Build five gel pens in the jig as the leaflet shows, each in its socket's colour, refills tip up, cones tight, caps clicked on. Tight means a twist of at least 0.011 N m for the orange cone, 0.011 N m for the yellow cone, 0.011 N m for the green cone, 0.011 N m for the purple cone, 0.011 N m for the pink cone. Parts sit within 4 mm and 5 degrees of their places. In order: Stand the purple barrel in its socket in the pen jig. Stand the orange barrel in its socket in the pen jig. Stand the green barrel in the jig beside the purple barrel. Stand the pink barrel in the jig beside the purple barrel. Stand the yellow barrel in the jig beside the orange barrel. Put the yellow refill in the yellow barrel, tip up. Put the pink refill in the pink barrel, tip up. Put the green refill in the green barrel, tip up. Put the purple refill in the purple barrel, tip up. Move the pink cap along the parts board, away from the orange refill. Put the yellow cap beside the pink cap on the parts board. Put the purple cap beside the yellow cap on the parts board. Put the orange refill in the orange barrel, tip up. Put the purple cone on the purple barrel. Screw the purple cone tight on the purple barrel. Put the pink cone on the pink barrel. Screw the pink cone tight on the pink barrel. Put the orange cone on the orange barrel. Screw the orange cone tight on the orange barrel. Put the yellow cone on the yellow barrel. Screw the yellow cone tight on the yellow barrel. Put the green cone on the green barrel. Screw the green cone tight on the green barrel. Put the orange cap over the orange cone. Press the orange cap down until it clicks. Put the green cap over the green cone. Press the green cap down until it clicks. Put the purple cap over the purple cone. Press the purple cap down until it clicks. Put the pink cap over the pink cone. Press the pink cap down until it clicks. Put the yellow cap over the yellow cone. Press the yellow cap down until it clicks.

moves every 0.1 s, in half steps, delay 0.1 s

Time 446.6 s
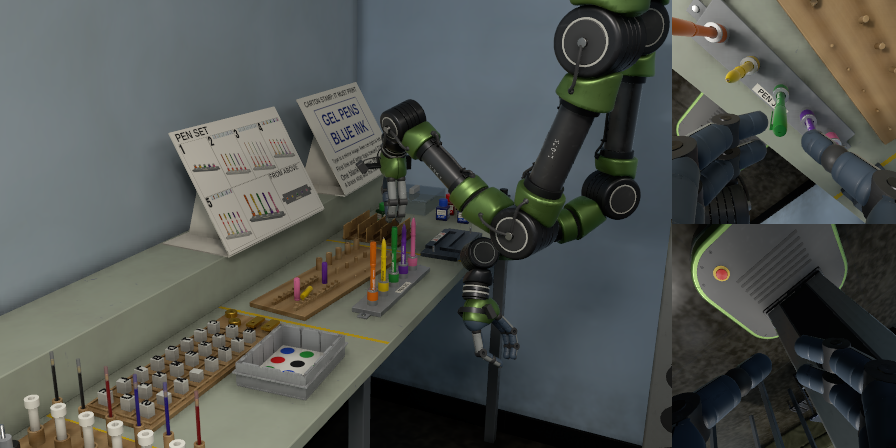C517 R596707642547587484577468556017t500482645i512516647m488516647e661624683 L532630671500600501481499598024t500521645i512480646m488480647e591618604

L376532516500548500500
L382558513501546501500
L392578512501544501500
L402594511501540501500
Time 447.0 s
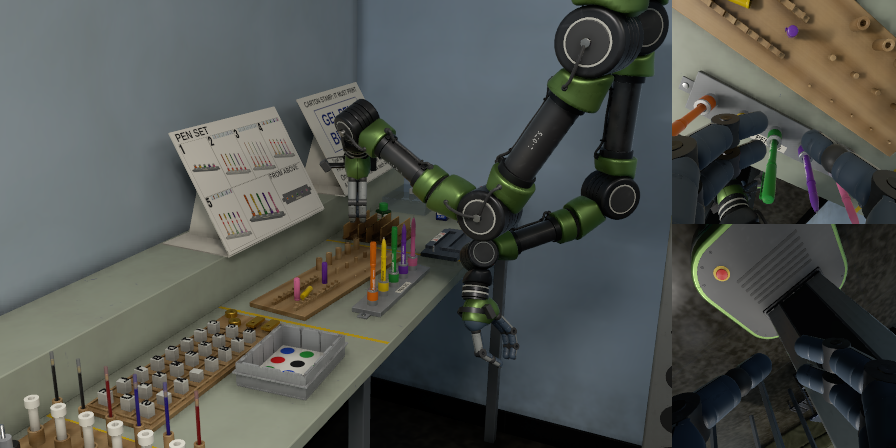C517 R595707642547587484577468556017t500482645i512516647m488516647e661624683 L514632674500600500504500600024t500521645i512480646m488480647e576611611

L416598512501534501500
L443590509501522501500
L471574504
L492546500
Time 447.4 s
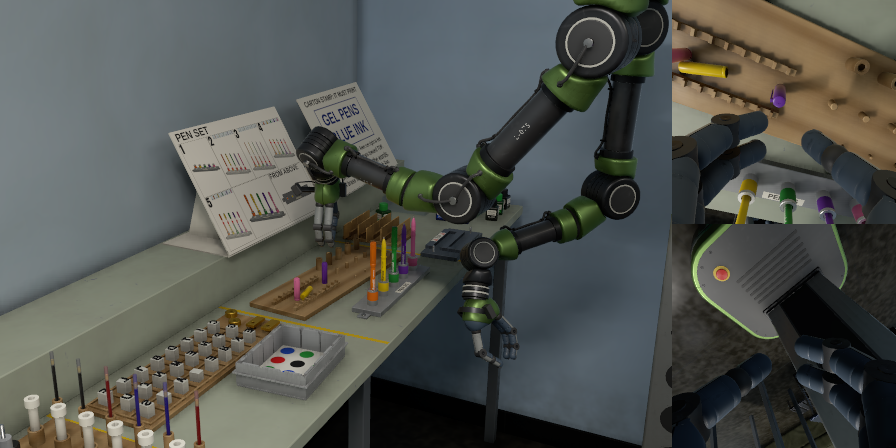C517 R595707642547587484577468556017t500482645i512516647m488516647e661624683 L497649676501600500528500596024t500521645i512480646m488480647e565604614

L501522499
hold
hold
hold
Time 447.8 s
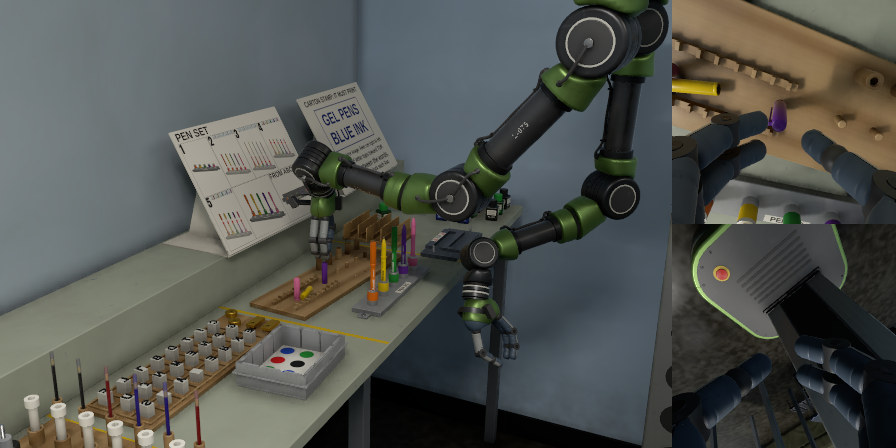C517 R596707642547587484577468556017t500482645i512516647m488516647e661624683 L495655676500600500529500596024t500521645i512480646m488480647e564603614

hold
hold
L501514499500502500500t500498500m500501500
L501530499t500497499i500501500m500502499
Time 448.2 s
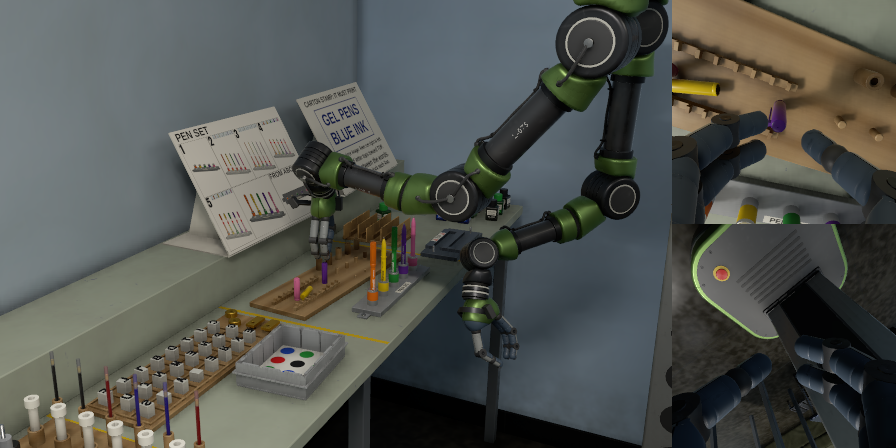C517 R595707642547586484577468556017t500482645i512516647m488516647e661624683 L495655676500600500529500596024t500521645i512480646m488480647e564603614

L501540499t500499500i500500501m500501500
L501538499t500498500i500502500m500502500
L501526499t500499500i500501500m500500501
Lt500497499i500502499m500502499
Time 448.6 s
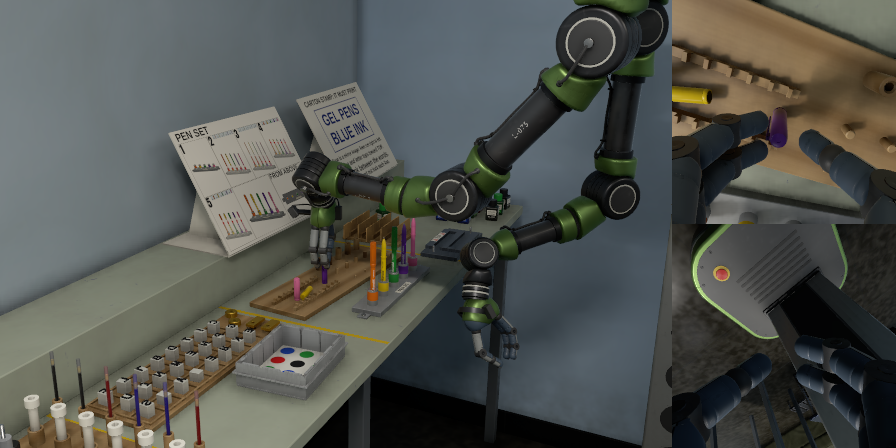C517 R595707642547587484577468556017t500482645i512516647m488516647e661624683 L495662676500600500530500595021t500519645i512481647m488482646e564603614

Lt500501500i500501500m500500501
Lt500501500m500500499
Lm500499501
hold
Lt500496500i500505500m500504500
Lm500506499
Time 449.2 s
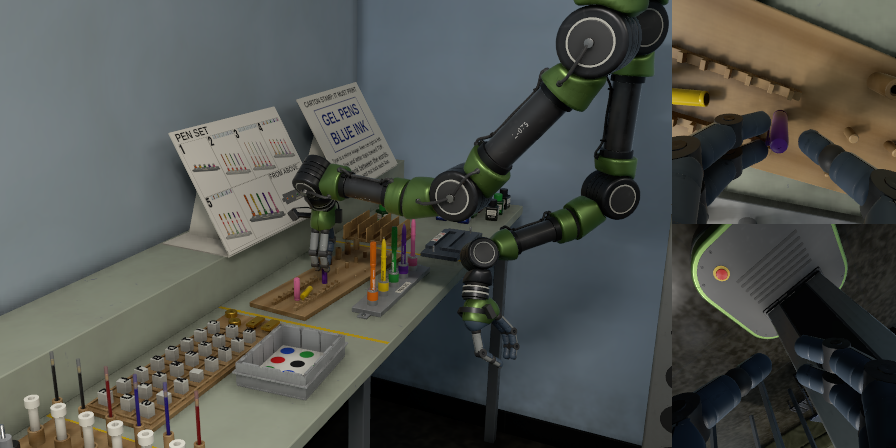C517 R596707642547587484577468556017t500482645i512516647m488516647e661624683 L495663676500600500530500595020t500519645i512482646m488482647e564603614

Lm500506499
Lt500496500i500505500m500505500
Lt500496500i500505500m500504500
Lm500504500
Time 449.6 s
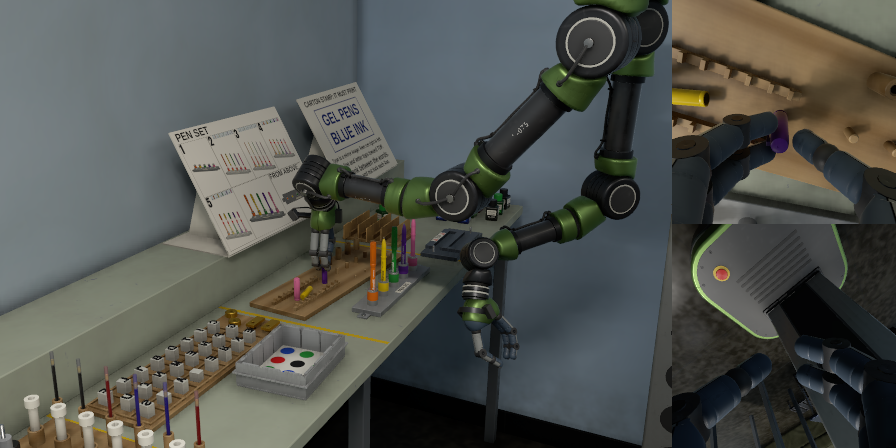C517 R596707642547587484577468556017t500482645i512516647m488516647e661624683 L495663676500600500530500595009t500514645i512488647m488488646e564603614

Lt500496500i500505500m500505500
Lt500501500i500505500
Li500505500m500499500
Lt500498499i500501499m500502499
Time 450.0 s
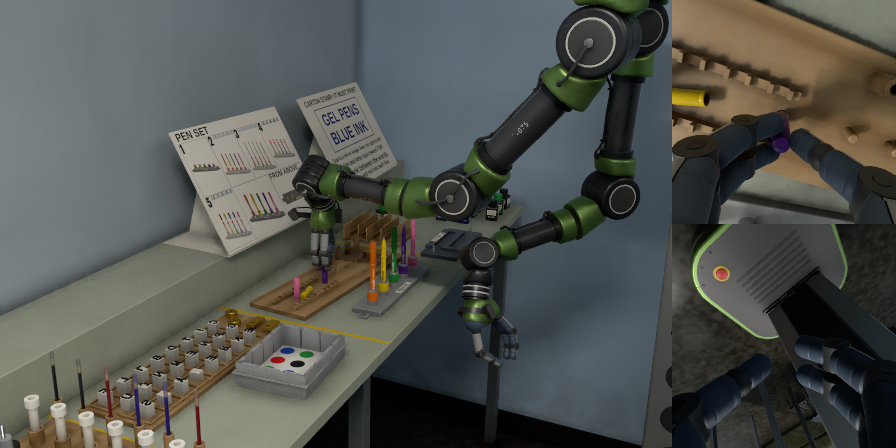C517 R596707642547587484577468556017t500482645i512516647m488516647e661624683 L495663676500600500530500595004t500513646i512492647m488491647e564603614

Lt500496499
Li500500499
Li500502499
hold
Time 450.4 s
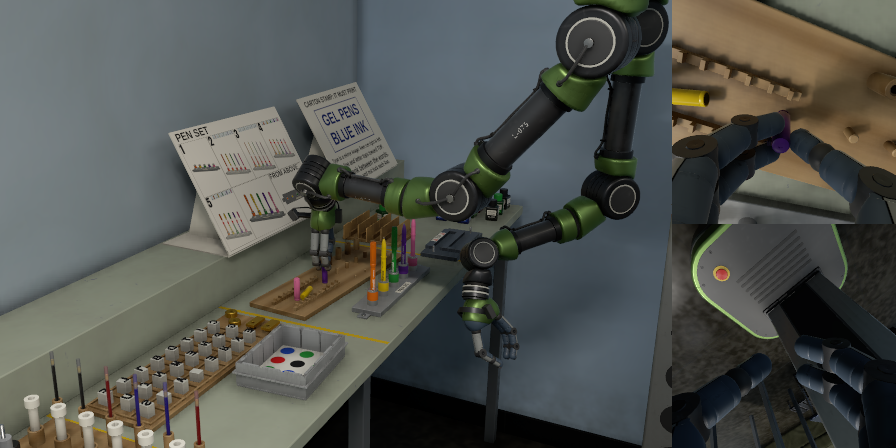C517 R595707642547587484577468556017t500482645i512516647m488516647e661624683 L495663676500600500530500595004t500512645i512492647m488491647e564603614

L503490500
L503474500
L517454504500498503500
L541438506500494508500
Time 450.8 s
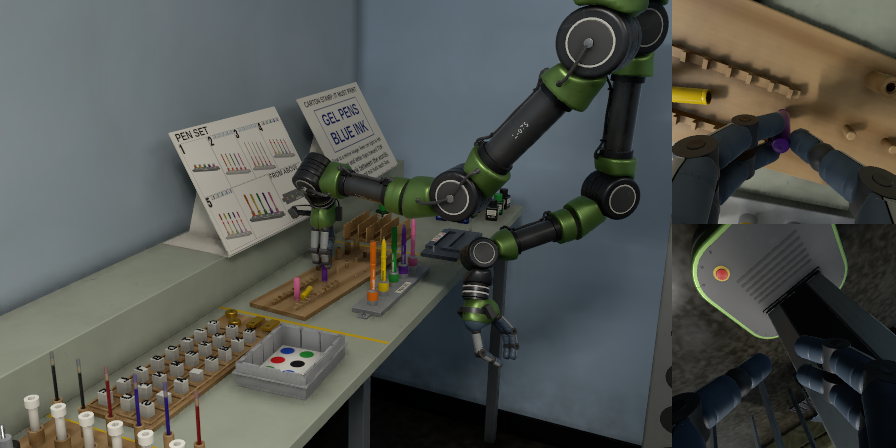C517 R595707642547587484577468556017t500482645i512516647m488516647e661624683 L495661676500600500530500595004t500512645i512492646m488491647e564603614

L570424512500488511500
L597414517495476510500
L615408519493466504500
L624406522490456498500
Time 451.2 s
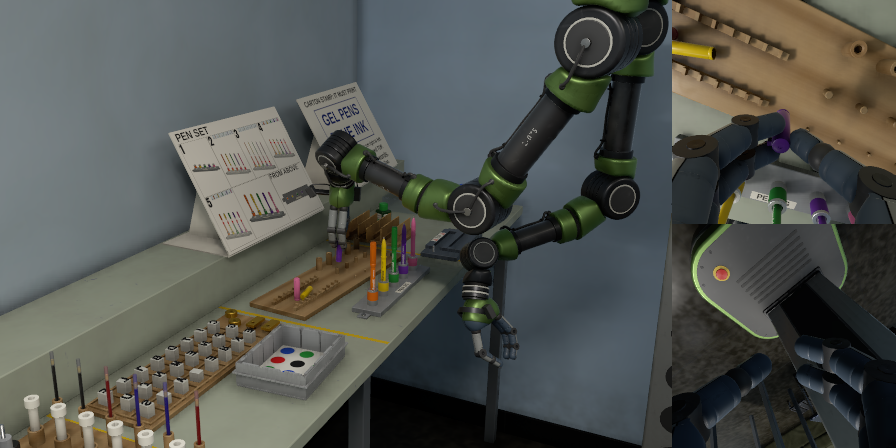C517 R595707642547586484577468556017t500482645i512516647m488516647e661624683 L504650678495600500524501597004t500512645i512492646m488491647e573609612

L625406524495450494500
L623406525499448493500
L619412521503452492500
L614420518509460495500
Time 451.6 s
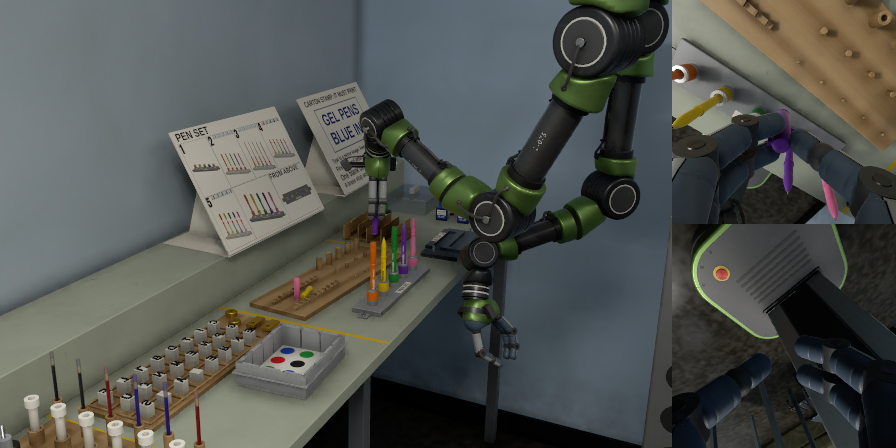C517 R596707642547586484577468556017t500482645i512516647m488516647e661624683 L527632682497600495493504600004t500512645i512492646m488491647e584614613

L593450513509470498500
L559492508
L527518503
L507522502501498499500
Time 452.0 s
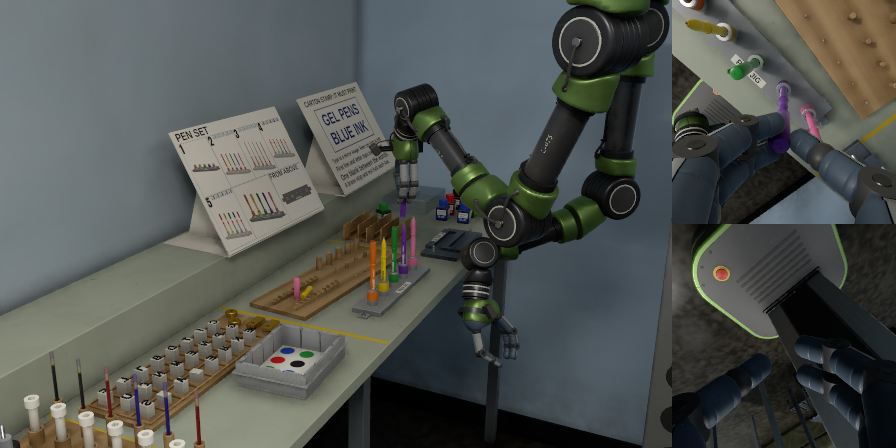C517 R596707642547587484577469556017t500482645i512516647m488516647e661624683 L541624684499600499477500597004t500512645i512492646m488491647e591616612

hold
hold
hold
hold
L503512500496500498500
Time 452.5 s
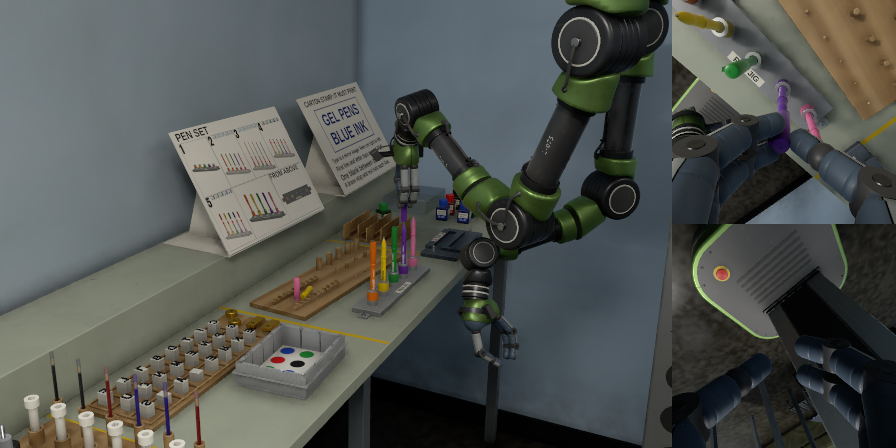C517 R595707642547586484577468556017t500482645i512516647m488516647e661624683 L542627685500600500477500597004t500512645i512492646m488491647e592617611

L504528502493502498500
L504544502
L503552500
L501550499i500501499m500503498
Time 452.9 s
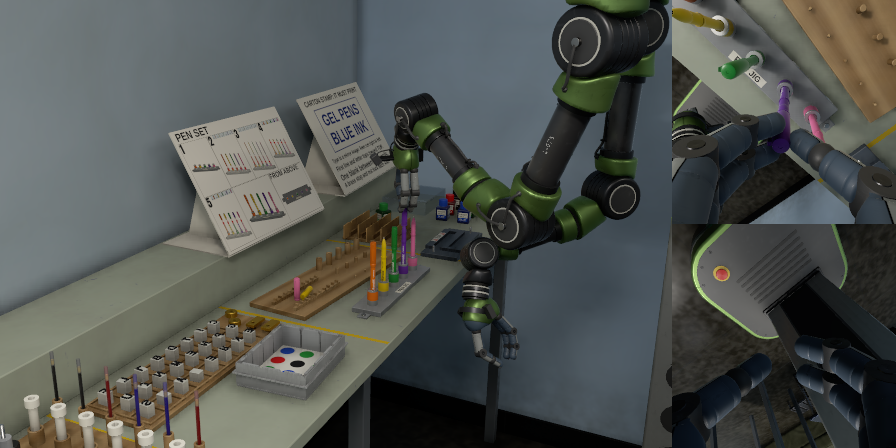C517 R596707642547587484577468556017t500482645i512516647m488516647e661624683 L542630685501600498477503597004t500512645i512492646m488491647e593617611

L501542499
L501526499
L501512499
hold
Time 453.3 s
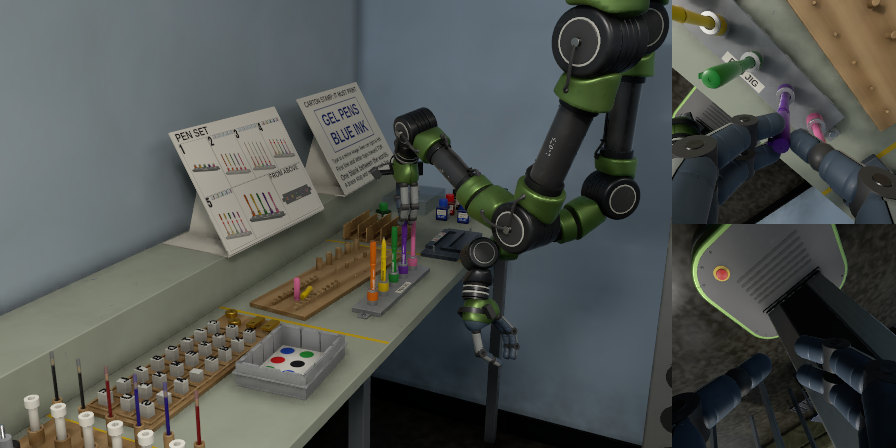C517 R596707642547587484577469556017t500482645i512516647m488516647e661624683 L542639685501600497477503597003t500512645i512492646m488491646e595618608

hold
hold
hold
L501496499i500501500m500502500
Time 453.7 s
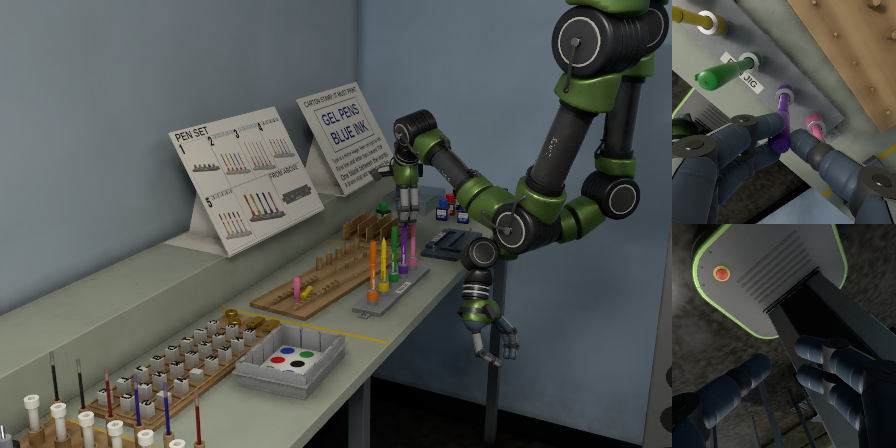C517 R596707642547587484577468556017t500482645i512516647m488516647e661624683 L542639685501600497477503597003t500512645i512492646m488491646e595618608

Lt500499500m500501500
Lt500501500i500499500m500499500
L501502499t500503500i500498500m500498500
L502518496503498500500t500504500i500496500m500497500
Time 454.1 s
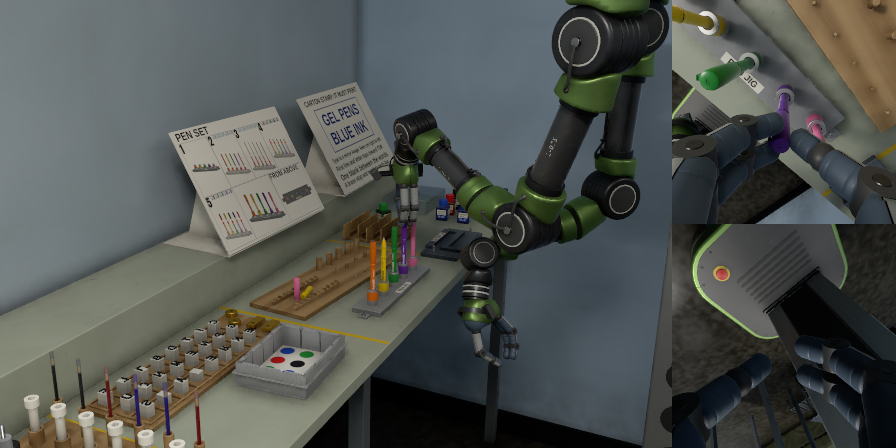C517 R596707642547587484577468556017t500482645i512516647m488516647e661624683 L542639685501600497477503597005t500513645i512491646m488490646e595618608

L503540494506498500500t500505500i500495500m500495500
L503568494506498500500t500506500i500491500m500492500
L503586494t500505500i500492500m500493500
L503590497
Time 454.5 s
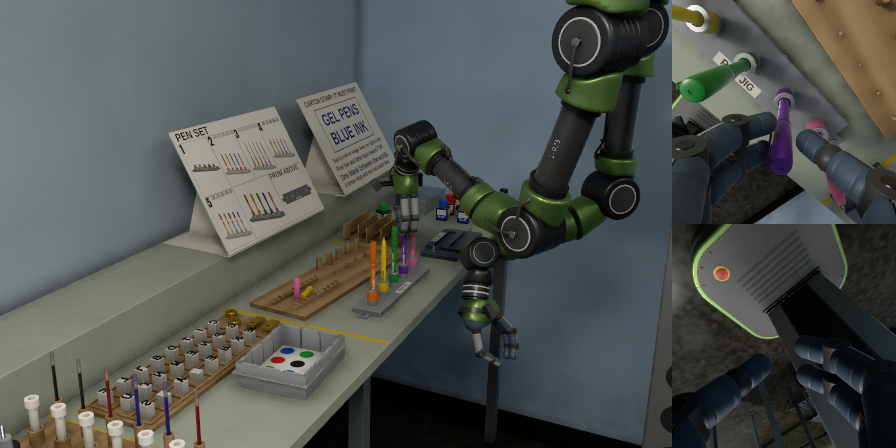C517 R596707642547587484577469556017t500482645i512516647m488516647e661624683 L542646684501600499476501597017t500518645i512485646m488484646e597619605

L501586499t500502500m500497500
L503568500501500501500
L501552499i500499500
L501536499
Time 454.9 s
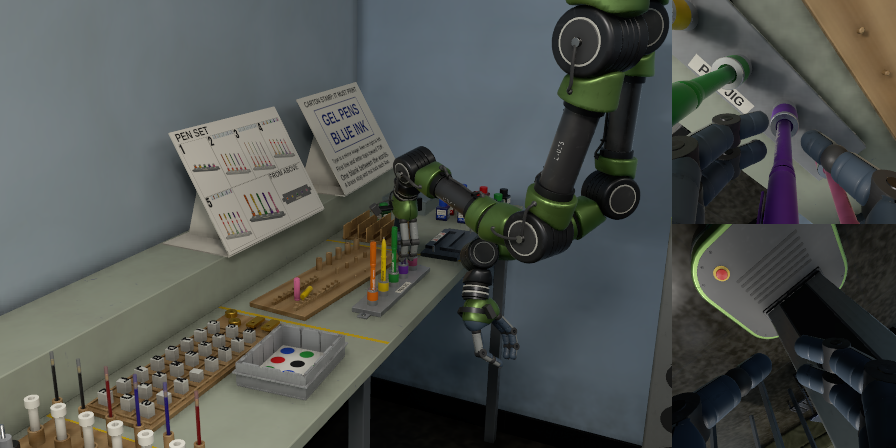C517 R596707642547587484577468556017t500482645i512516647m488516647e661624683 L542659684501600499476501597023t500521645i512481646m488481646e599621602

L503530497
L504528496
hold
hold
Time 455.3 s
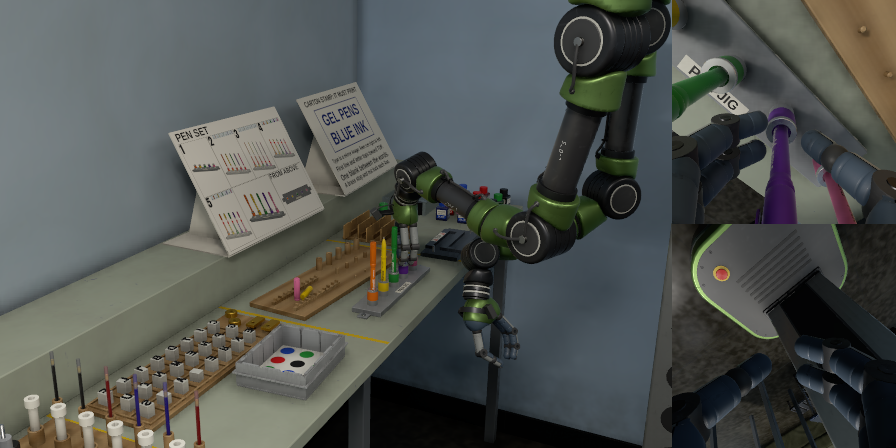C517 R596707642547587484577469556017t500482645i512516647m488516647e661623683 L542662685499600501476499597024t500521645i512480646m488480646e600621601

hold
L503498494
L503470494
L502430496
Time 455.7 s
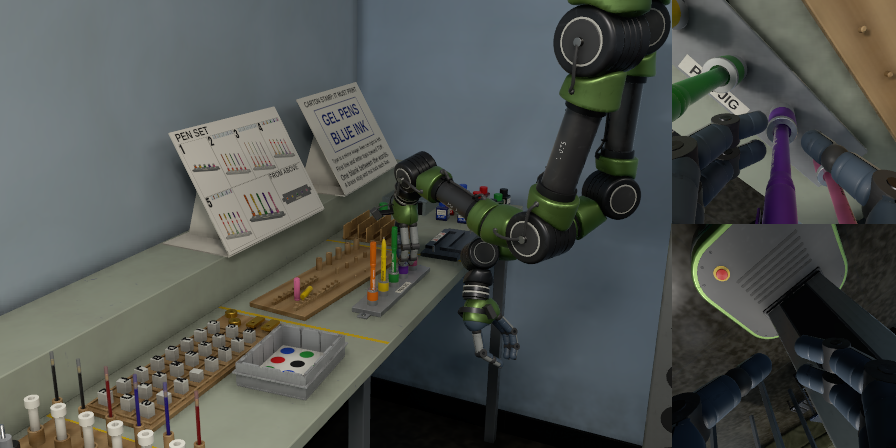C517 R596707642547587484577469556017t500482645i512516647m488516647e661624683 L542662685500600501476499597024t500521645i512480646m488480646e600621601

L500394500
L501372499
L503372497
L495378494500502500500
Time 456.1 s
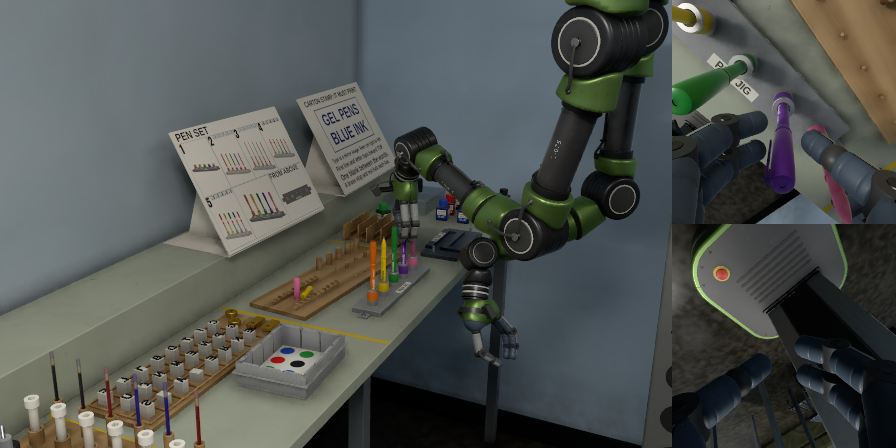C517 R595707642547586484577468556017t500482645i512516647m488516647e661624683 L542645684500600500476500597024t500521645i512480646m488480646e598620604

L479392486499506499500
L445426469499514499500
L413464452499522499500
L389492439500528500500
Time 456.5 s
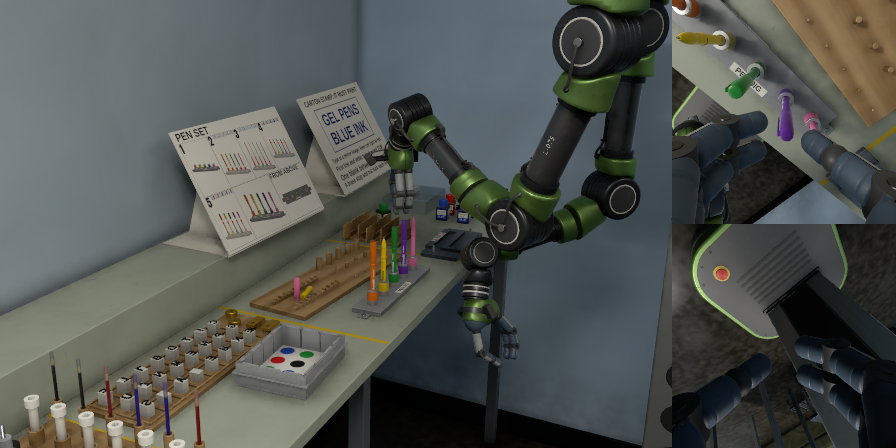C517 R596707642547587484577469556017t500482645i512516647m488516647e661624683 L537629681500600500481500598024t500521645i512480646m488480646e592617609

L381502433500530500500
L381510433500530500500
L381520433500530500500
L384538436500530500500
